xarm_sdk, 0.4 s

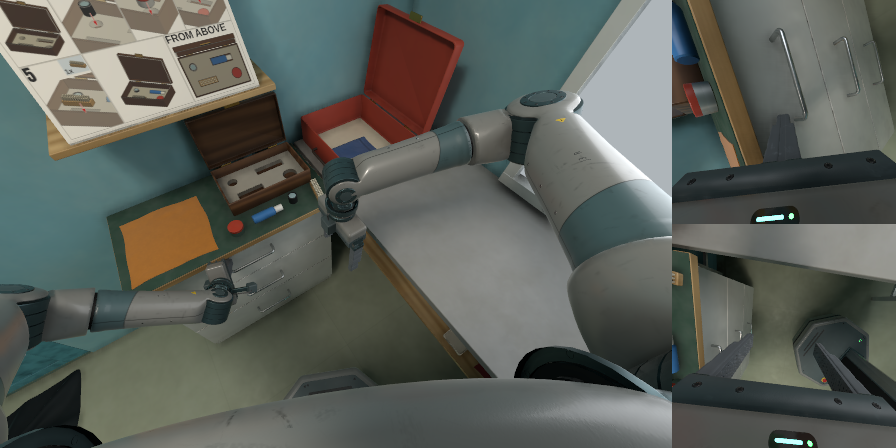R 485 -73 296, 0 0 -100, -91 -42 0, 110. L 585 286 112, 78 13 -61, -60 -11 -79, 0. Base. Head -8 55. Camera 124 -10 938, 57 -8 -82, -14 -99 0
right.set_servo_cartesian([485.1, -72.7, 296.4, -179.8, 0.1, -65.1])
right.set_gripper_position(728)
left.set_servo_cartesian([584.9, 285.7, 112.4, -127.7, -0.1, -80.2])
left.set_gripper_position(0)
base.move(0.0, 0.0, 0.0)
head.move(-8.0, 55.0)

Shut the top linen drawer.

right.set_servo_cartesian([486.3, -72.3, 295.7, -179.9, 0.1, -65.1])
left.set_servo_cartesian([585.9, 285.9, 112.2, -127.4, -0.3, -80.2])
left.set_gripper_position(1)
base.move(-0.1, 0.0, 0.0)
head.move(-8.2, 55.0)
